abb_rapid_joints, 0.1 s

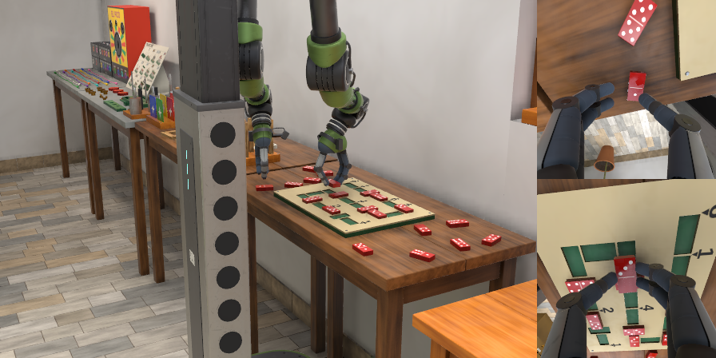R joints -51 14 59 27 -102 44, 287 112 858, 0 -1 -100, 99 11 0, 23, tips 0 -20 145, 12 19 147, -12 19 146. L joints 63 -30 100 8 -108 11, 136 295 855, 2 1 -100, -26 -96 -2, 34, tips 0 26 145, 12 -25 147, -12 -25 147. Torso joints 834. Base. Camera -584 -1649 1452, 34 90 -29, 93 -36 -2
T_ROB_R: MoveAbsJ [-51.0,13.5,59.0,27.4,-102.1,43.7], vmax, fine, tool0;
T_ROB_R: g_MoveTo 22.6;
T_ROB_R: Set_thumb [0.0,-20.2,144.7];
T_ROB_R: Set_index [11.5,19.5,146.6];
T_ROB_R: Set_middle [-11.5,19.5,146.4];
T_ROB_L: MoveAbsJ [62.9,-29.9,99.9,8.3,-108.1,11.3], vmax, fine, tool0;
T_ROB_L: g_MoveTo 33.5;
T_ROB_L: Set_thumb [0.0,25.8,145.3];
T_ROB_L: Set_index [11.5,-25.1,147.0];
T_ROB_L: Set_middle [-11.5,-24.6,146.9];
Set_torso [834.1];
Set_base [0.0,0.0,0.0];

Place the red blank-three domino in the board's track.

T_ROB_R: MoveAbsJ [-51.8,16.8,52.3,27.8,-98.4,42.6], vmax, fine, tool0;
T_ROB_R: g_MoveTo 8.1;
T_ROB_R: Set_thumb [0.0,-12.5,142.3];
T_ROB_R: Set_index [11.5,12.6,144.6];
T_ROB_R: Set_middle [-11.5,12.7,144.4];
T_ROB_L: MoveAbsJ [64.5,-30.7,97.9,7.2,-106.5,10.2], vmax, fine, tool0;
T_ROB_L: Set_thumb [0.0,25.5,145.3];
T_ROB_L: Set_index [11.5,-24.5,147.1];
T_ROB_L: Set_middle [-11.5,-23.9,146.9];
